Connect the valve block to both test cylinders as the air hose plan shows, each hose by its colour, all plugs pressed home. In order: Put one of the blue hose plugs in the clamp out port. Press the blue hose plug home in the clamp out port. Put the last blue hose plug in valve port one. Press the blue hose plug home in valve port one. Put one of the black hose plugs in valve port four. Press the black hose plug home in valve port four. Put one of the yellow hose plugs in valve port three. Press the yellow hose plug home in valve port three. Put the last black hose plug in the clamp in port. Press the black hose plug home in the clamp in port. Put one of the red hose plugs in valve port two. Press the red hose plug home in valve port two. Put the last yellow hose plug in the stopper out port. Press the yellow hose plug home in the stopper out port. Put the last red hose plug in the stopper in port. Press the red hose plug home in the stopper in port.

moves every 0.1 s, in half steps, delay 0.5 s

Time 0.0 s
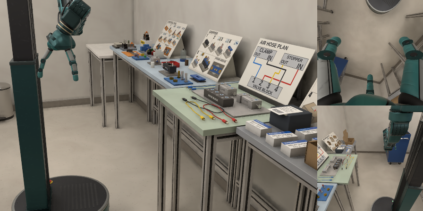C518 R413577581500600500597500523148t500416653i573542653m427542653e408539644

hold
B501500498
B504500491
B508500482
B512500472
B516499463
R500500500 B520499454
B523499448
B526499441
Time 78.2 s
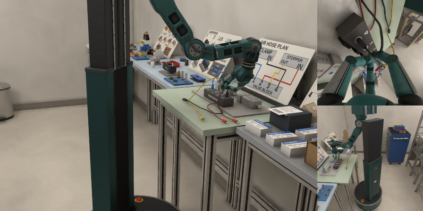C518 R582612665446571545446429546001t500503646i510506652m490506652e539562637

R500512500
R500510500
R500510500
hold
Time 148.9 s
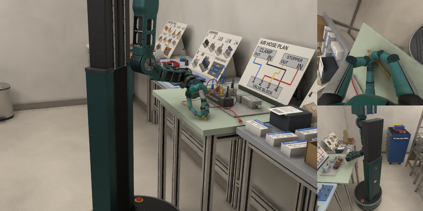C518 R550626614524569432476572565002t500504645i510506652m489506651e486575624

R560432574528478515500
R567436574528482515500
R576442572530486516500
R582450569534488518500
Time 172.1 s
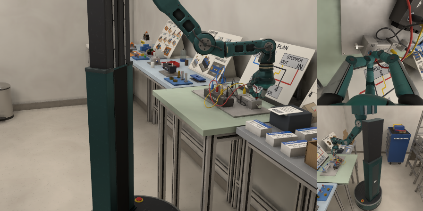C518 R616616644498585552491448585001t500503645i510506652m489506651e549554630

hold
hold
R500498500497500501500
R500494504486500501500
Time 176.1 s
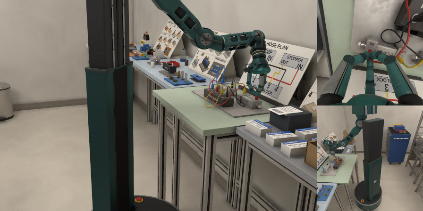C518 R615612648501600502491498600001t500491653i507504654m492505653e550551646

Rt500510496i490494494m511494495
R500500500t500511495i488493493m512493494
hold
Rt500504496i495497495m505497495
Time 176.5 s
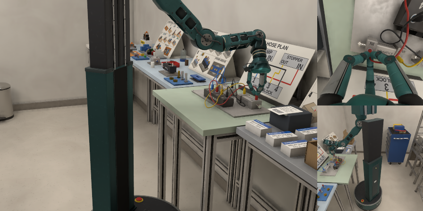C518 R615611648500600502491498600001t500491654i507504654m492505653e549552646

R500500500t500490498i508504498m493504498
Rt500482499i516509499m485509499
R500498500t500480500i518511500m483510500
Rt500488500
Ri506504501m494503501
Ri502501500
R500498500
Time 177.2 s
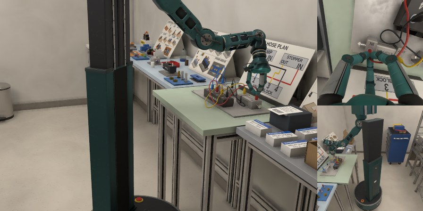C518 R615612648500600502491498600013t500484652i512507651m488507651e550552646

R500492500
R498482499
R497468493
R495458485
R495456478
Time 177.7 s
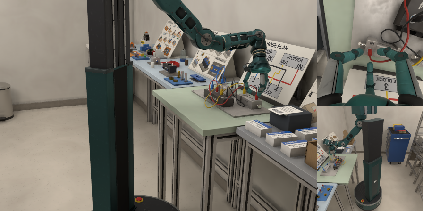C518 R615611648500600502491498600040t500472652i525514652m475514653e550552646

R493460473501500498500
R495474478509506489500
R494484482518512478500
R488476474515516467500
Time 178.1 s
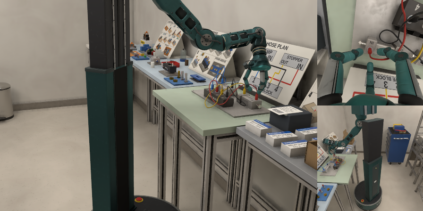C518 R615608647501600502491498600040t500472652i525514652m475514653e549552646

R480462464507516462500
R466452472498512461500
R454448484491506462500
R449458483489502468500
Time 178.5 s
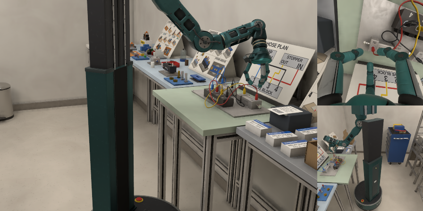C518 R614600643504600504492496600040t500472652i525514652m475514653e547555643

R456472476490498475500
R467482478492498483500
R477486484496498488500
R488492493
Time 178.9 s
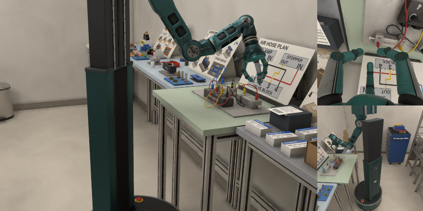C518 R609591637534594508501491600040t500472652i525514652m475514653e530566638

hold
hold
hold
hold
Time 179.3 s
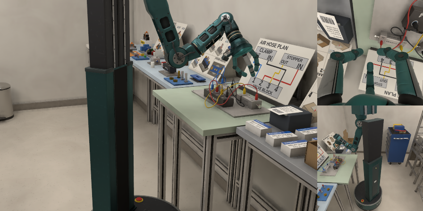C518 R601585632549587502499498600040t500472652i525514652m475514653e519571636

hold
hold
hold
hold
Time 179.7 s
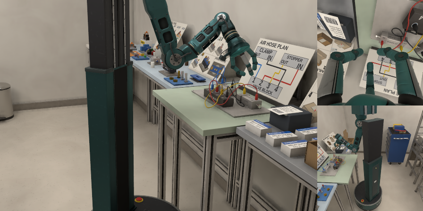C518 R600584632551586502499498600040t500472652i525514652m475514653e518571636

hold
hold
hold
hold
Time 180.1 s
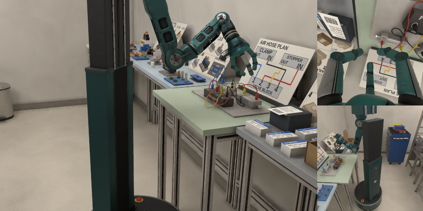C518 R600584632550586502499498600040t500472652i525514652m475514653e518571636

hold
hold
hold
hold
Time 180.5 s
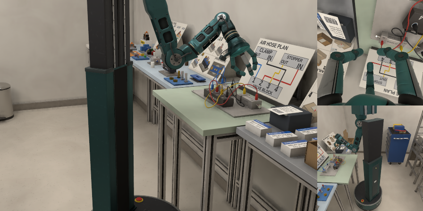C518 R600584632550586502499498600040t500472652i525514652m475514653e518571636

done
